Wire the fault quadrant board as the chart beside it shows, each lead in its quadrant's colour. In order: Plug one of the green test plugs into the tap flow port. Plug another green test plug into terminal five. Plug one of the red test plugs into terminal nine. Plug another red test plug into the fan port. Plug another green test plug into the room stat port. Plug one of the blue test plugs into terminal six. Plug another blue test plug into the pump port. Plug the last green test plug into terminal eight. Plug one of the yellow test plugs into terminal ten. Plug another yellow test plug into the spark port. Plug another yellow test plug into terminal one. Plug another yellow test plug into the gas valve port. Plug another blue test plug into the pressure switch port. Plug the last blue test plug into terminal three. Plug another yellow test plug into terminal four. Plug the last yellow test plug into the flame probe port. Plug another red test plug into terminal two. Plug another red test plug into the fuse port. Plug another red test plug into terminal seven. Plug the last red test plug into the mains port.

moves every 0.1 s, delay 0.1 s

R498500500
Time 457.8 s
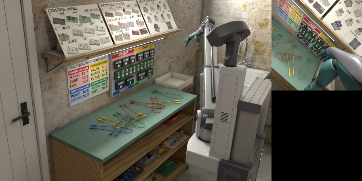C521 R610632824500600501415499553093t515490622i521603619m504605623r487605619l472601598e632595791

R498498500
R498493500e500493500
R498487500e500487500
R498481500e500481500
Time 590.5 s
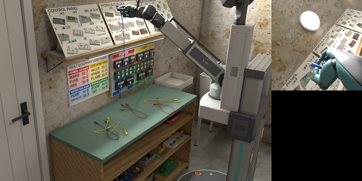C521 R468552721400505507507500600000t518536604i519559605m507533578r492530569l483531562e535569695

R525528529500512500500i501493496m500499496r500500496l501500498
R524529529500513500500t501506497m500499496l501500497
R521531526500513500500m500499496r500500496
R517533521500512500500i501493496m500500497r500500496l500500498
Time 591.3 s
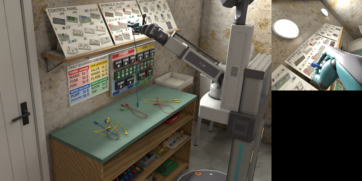C521 R485580740409505540540500592000t518536604i519558604m507532571r492529564l482531557e541594699

R501544503500511499500
R501543502500511499500
R501539503499510500500
R501535505499509499500
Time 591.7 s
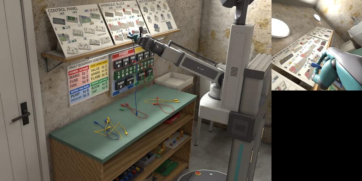C521 R486598741416505554554499584000t518536604i519558604m507532571r492529564l482531557e536610696

R503529513497507498500
R506524523495505496500
R509526535492504494500
R511530541490503493500
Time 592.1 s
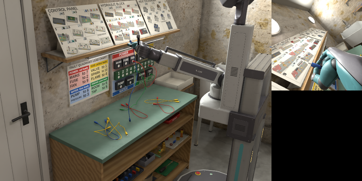C521 R488611746422509562563501578000t518536604i519558604m507532571r492529564l482531557e533618698

R513533544489503494500
R515533544489502494500
R515533544488501494500
R515534544487500495500
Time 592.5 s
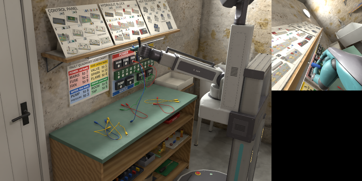C521 R494625764426524563566506575000t518536604i519558604m507532571r492529564l482531557e537623712

R516534543487499496500
R517534544488498496500
R518533545488497497500
R518532544488496497500
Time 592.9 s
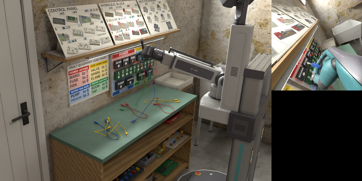C521 R501641782427539556565515574000t518536604i519558604m507532571r492529564l482531557e544627729

R519533545488496497500
R519533544488495498500
R519532545488495498500t500507496m500500499l501500500
R520532546488494498500
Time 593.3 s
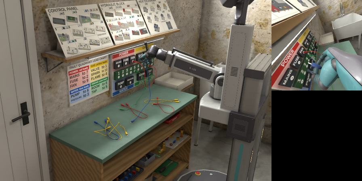C521 R508655800425550544561526575000t518536604i519558604m507532571r492529564l482531557e553632747

R519532546489494498500
R519532547490494498500
R518531547490494498500
R517531547490494497500
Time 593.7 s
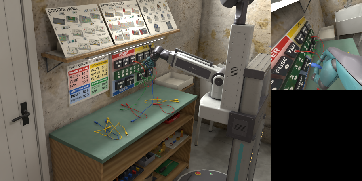C521 R517669818423557529555537575000t517536604i519558604m507533570r493529564l483531557e561638768

R515531548490494496500
R513531549490494496500
R509530549490495495500
R505530549490495493500
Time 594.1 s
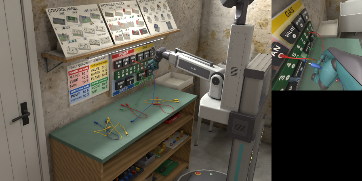C521 R523683838424563513550546573000t517536604i519558604m507533570r493529564l483531557e566644791

R498530549490495491500
R491528548491495489500
R483523542493496490500
R478516535495497492500
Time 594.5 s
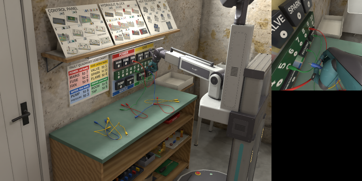C521 R523695858432573497551550570000t517536604i519558604m507533570r493529564l483531557e561648818

R480508524
R484503515499500498500
R491500506
Rt501504497i501495497
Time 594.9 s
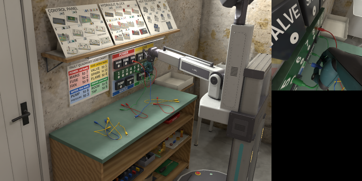C521 R515700869437577491552550569000t517536604i519558604m507533570r493529564l483531557e550650832

Rt501503498i501496498m500500503r499500500l501500503
Rm500500505r499500502l501500504
Rm499501506r499500504l501500505
hold
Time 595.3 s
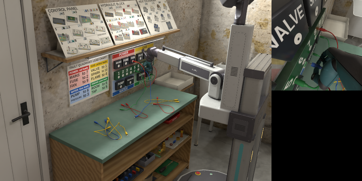C521 R515700869437578492553550569000t518536604i519559605m507532572r492529565l483531558e549650832

R500500500
R500500499
Rm500500502r500500501l501501502
hold
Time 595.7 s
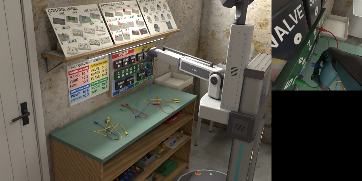C521 R515700869437577492552550569000t518536604i519559605m506533576r492529569l483531561e549650832

hold
R496499503499499498500
R493498506498497497500
R492499506498498497500
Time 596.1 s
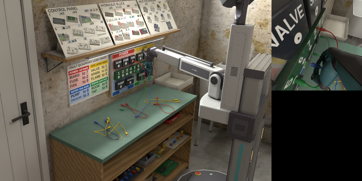C521 R514700869438578491553550569000t518536604i519559605m506533578r492530570l483531562e549650832

R495500504
R496500503
R497500503
hold
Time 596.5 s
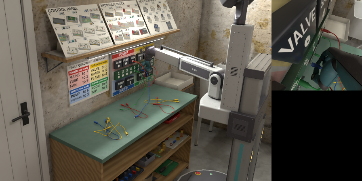C521 R512700871440579489553549569000t518536604i519559605m506533578r492530570l483531562e545649835

R499500501
hold
hold
R497500501i501494497l500500501
